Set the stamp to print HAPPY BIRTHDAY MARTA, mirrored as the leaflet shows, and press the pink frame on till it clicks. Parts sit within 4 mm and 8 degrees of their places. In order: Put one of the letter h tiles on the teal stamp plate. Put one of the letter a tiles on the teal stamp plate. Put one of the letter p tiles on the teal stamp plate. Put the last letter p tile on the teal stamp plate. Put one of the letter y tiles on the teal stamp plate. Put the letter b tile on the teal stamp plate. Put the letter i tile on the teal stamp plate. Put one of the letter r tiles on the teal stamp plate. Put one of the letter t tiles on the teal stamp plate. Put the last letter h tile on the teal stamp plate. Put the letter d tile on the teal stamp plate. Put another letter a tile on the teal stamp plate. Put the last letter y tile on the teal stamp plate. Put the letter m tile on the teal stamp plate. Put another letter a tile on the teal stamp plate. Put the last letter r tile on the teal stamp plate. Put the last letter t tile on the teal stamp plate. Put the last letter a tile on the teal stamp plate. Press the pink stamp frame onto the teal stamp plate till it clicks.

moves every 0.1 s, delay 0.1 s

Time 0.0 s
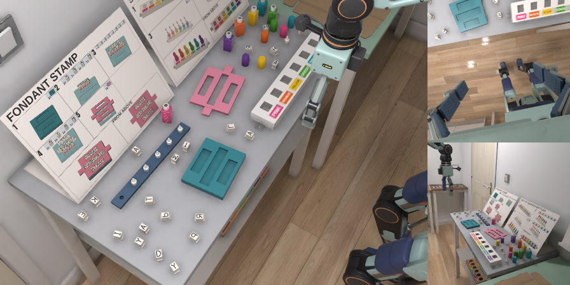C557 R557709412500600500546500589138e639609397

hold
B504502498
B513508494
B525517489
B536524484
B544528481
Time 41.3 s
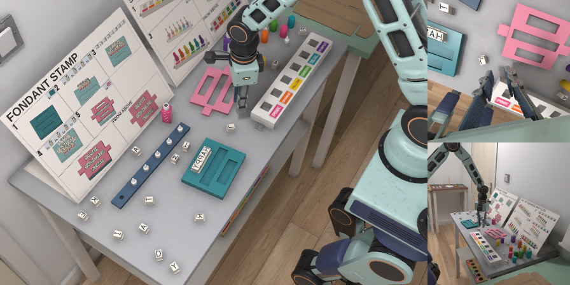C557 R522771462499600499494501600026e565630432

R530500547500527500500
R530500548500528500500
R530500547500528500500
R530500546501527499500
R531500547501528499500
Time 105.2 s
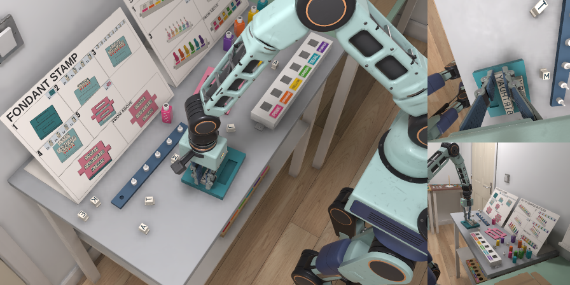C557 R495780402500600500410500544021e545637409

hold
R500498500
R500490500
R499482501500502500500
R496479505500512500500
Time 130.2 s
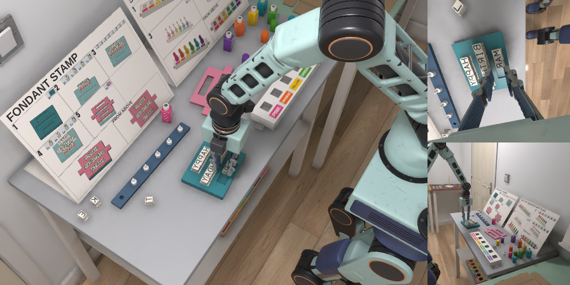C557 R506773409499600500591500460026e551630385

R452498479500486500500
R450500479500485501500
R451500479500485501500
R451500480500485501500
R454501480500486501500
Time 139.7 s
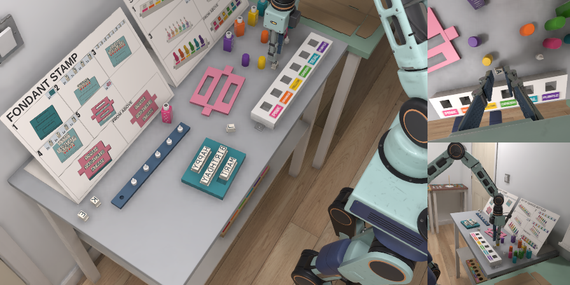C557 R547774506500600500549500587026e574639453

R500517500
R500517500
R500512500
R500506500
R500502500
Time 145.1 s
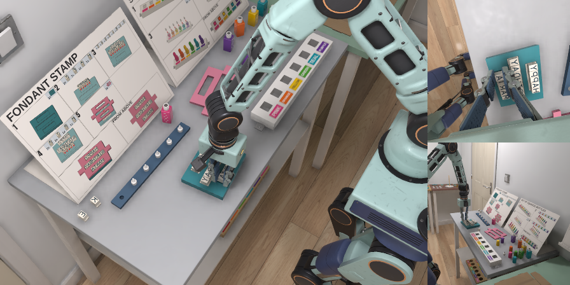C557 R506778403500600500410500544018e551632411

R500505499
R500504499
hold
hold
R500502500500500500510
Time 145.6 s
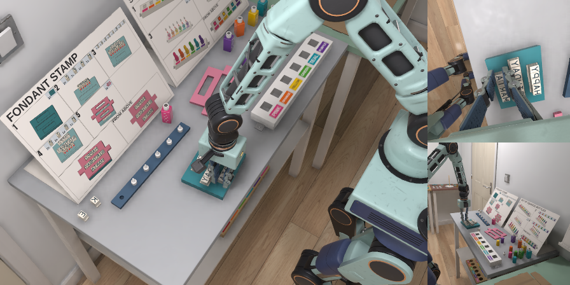C557 R506780403500600500410500544018e550633410

R500502500500500500508
hold
R500500500
R500494500
R500485500
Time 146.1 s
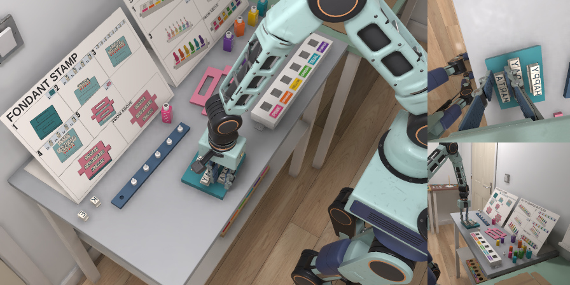C557 R506780403500600500410500544026e549633410

R500480506500500500540
R500481519500500500540
R500488533500499500540
R499495544500499499540
R499500549500499499540
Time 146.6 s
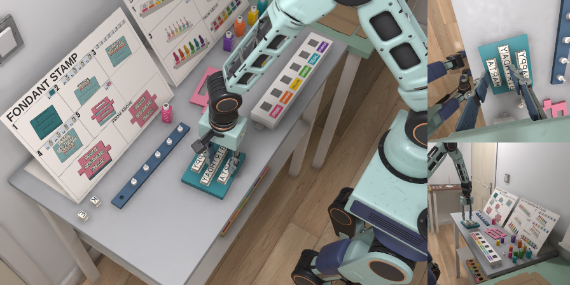C557 R506772413500600500410499543055e556629415

R499501551500499500540
R499501552500499500540
R499502550500499500540
R499502550500499500529
R500501551501499500500
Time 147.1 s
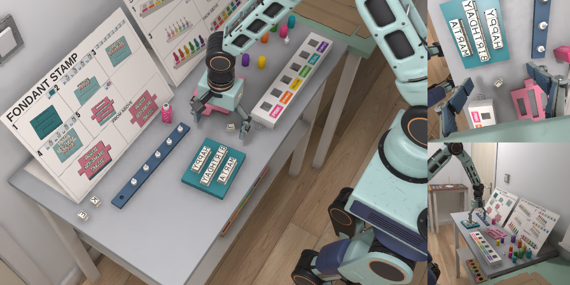C557 R505772441500600499409500541125e559633430

R500501551501499500500
R499502551501498500500
R499502551
R499503550500499500500
R499507545
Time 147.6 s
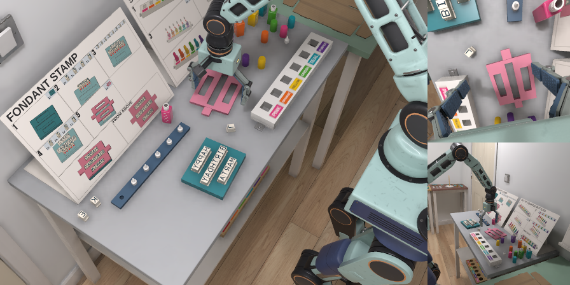C557 R505773469500600500408501539133e563640444

R499514535501499501500
R499517522
R500516510
R500511502
hold
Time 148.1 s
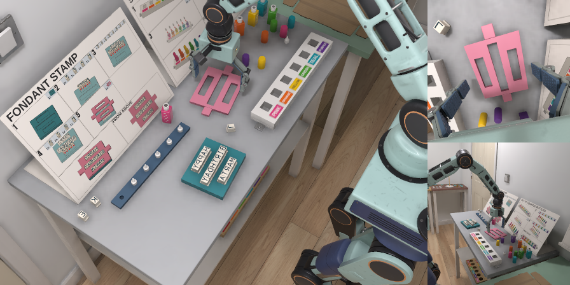C557 R505781482500600500407500538133e562650454

hold
R500500500500500500500
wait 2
R499504500
R498510499
R498515499
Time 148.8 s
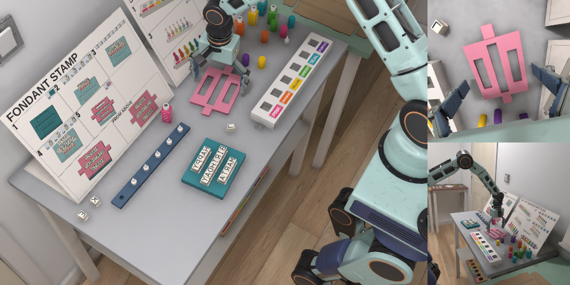C557 R505782482500600500407500538133e562650454

R499515500
R500510500
R500506500
hold
hold
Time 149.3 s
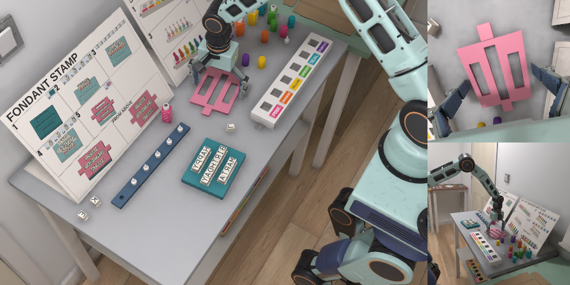C557 R504788482500600500407500538133e559654455

R500500499500500500478
hold
R500500500
hold
hold
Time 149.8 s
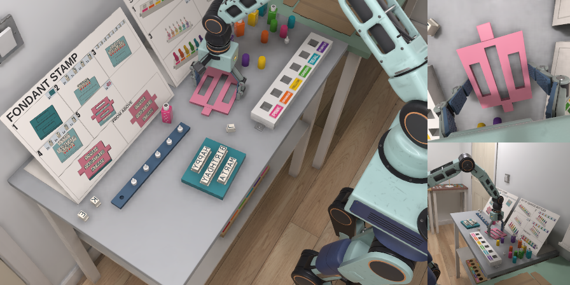C557 R504788482500600500407500538120e559654455

hold
hold
hold
R500496500
R500490499
R500477496
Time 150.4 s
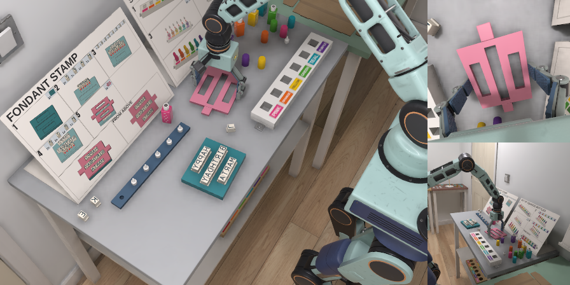C557 R504787482500600500407500538119e560654455

R500467490
R499471474
R498482457500501499500
R497491446500502499500
R498495444500502500500
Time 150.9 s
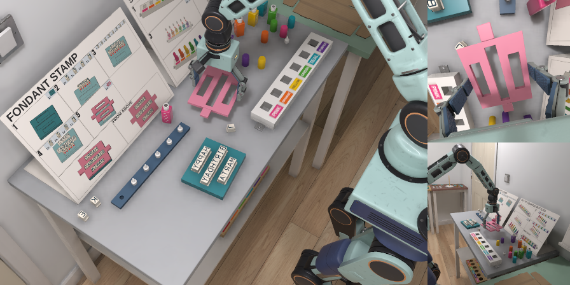C557 R503774464500600501408499539119e561640443

R499498446499502500500
R498499446
R497499445499502500500
R498498445
R498499446500501500500
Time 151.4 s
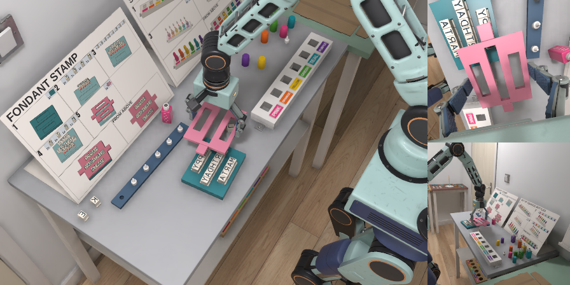C557 R502773437499600500409499542119e558635431

R498501449500501500500
R499507458499501499500
R499511472499501500500
R499512487
R500508497
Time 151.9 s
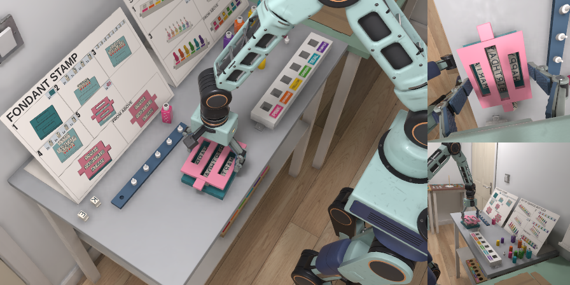C557 R502776416500600500410500544119e552633419

R500503500
hold
hold
hold
R500501499
R500503499
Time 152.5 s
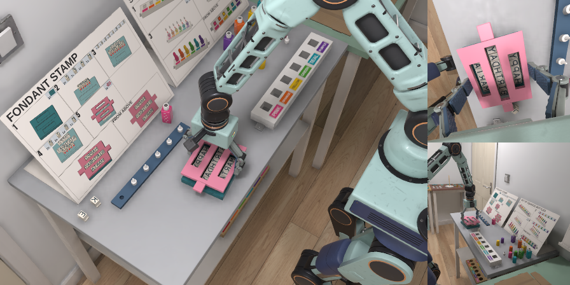C557 R502778415500600500410500544119e551634419

R500505499
R500506500
R500507500
R500507500
R499506500
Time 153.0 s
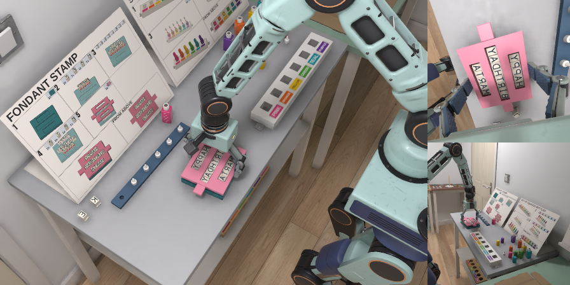C557 R502781415500600500410500544119e549636419

R500505501
hold
hold
R500500500
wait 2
R500503500
R500507500
R500509500
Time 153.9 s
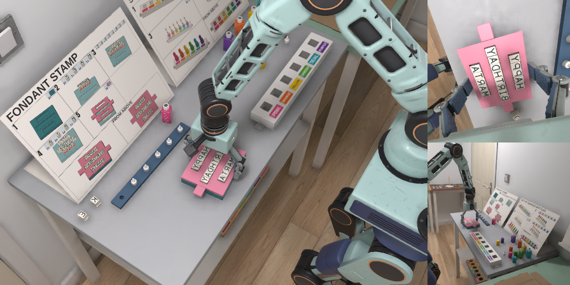C557 R502783415500600500410500544119e548638419

R500511500
hold
hold
R500505500
R500500500
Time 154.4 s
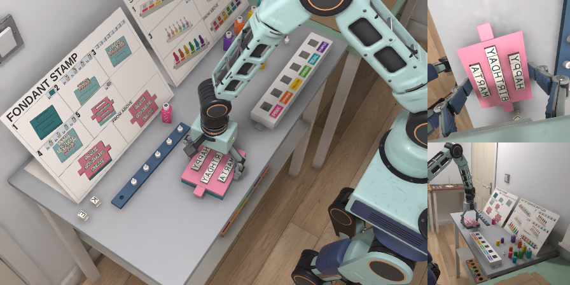C557 R502783415500600500410500544119e547638419

R500496500
R500493500
hold
hold
hold
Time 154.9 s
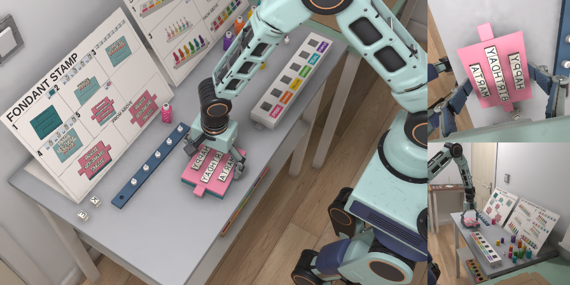C557 R502782415500600500410500544119e548637419

R500500500
R500502500
R500502500
R500500500500500500516
hold
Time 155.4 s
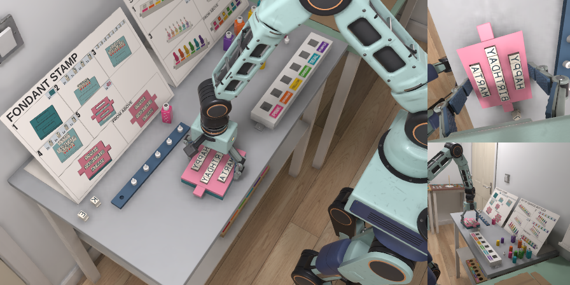C557 R501783415500600500410500544119e547638419

hold
hold
R500500500
R500493500e503495495
R500484500e509489495
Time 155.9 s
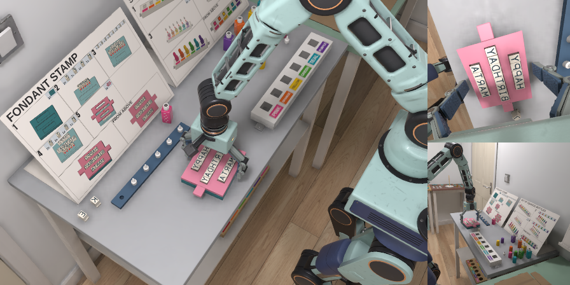C557 R501783415500600500410500544135e548638419

R501472499e517483497
R501463499e523479498
R500456500
R500453500
R500458500
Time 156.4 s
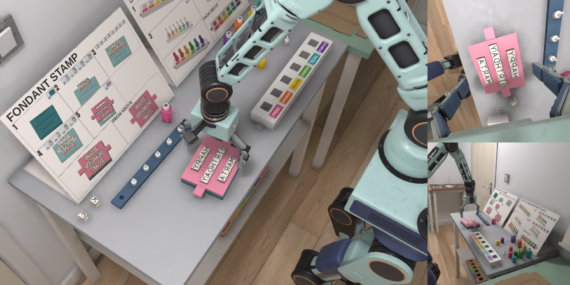C557 R502767415500600500410500544135e558628417

R500465499
R500477500
R500486500
R500494500
R500499500
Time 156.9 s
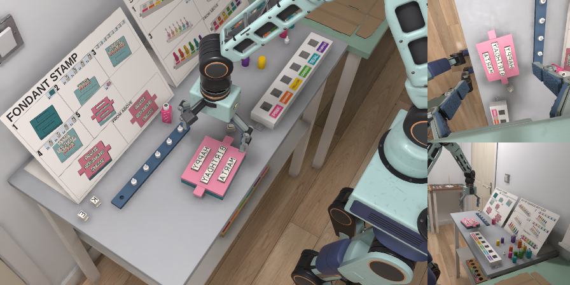C557 R502750415500600500410500544135e568621414

hold
hold
hold
hold
hold
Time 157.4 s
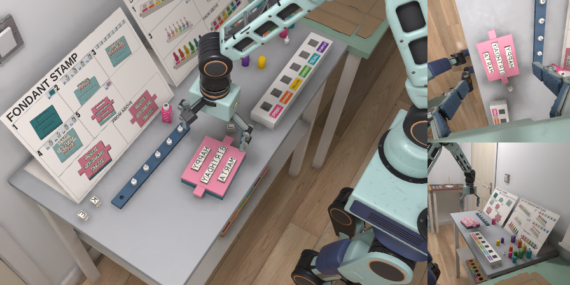C557 R502750415500600500410500544135e568621414

hold
hold
hold
hold
hold
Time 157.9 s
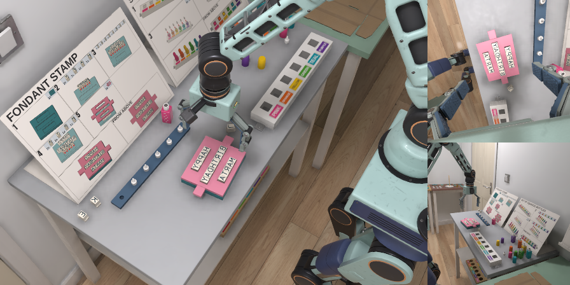C557 R502750415500600500410500544135e568621414

done
